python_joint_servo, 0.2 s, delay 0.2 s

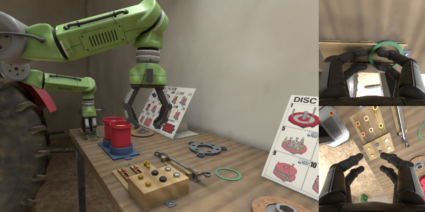R joints 20 -12 71 50 125 141 129, 484 -346 999, 0 0 -100, 91 -41 0, 39, tips 18 -27 147, 18 27 146, -18 28 146, -18 -28 146. L joints 10 -13 55 41 31 -101 111, 476 265 816, -1 0 -100, 0 -100 0, 19, tips 18 18 131, 18 -17 131, -18 -18 130, -18 17 130. Torso joints 818. Base. Camera 245 -764 1109, 55 83 -14, 84 -55 2
right.servo_j([0.356, -0.203, 1.238, 0.872, 2.190, 2.461, 2.252])
right.gripper.move(0.039)
right.move_thumb(0.018, -0.027, 0.147)
right.move_index(0.018, 0.027, 0.146)
right.move_middle(-0.018, 0.028, 0.146)
right.move_ring(-0.018, -0.028, 0.146)
left.servo_j([0.167, -0.222, 0.957, 0.719, 0.540, -1.757, 1.945])
left.gripper.move(0.019)
left.move_thumb(0.018, 0.018, 0.131)
left.move_index(0.018, -0.017, 0.131)
left.move_middle(-0.018, -0.018, 0.130)
left.move_ring(-0.018, 0.017, 0.130)
torso.move(0.818)
base.move(0.000, 0.000, 0.000)

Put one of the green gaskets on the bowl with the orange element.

left.servo_j([0.165, -0.213, 0.934, 0.713, 0.527, -1.725, 1.932])
left.move_thumb(0.018, 0.016, 0.131)
left.move_index(0.018, -0.016, 0.131)
left.move_middle(-0.018, -0.017, 0.130)
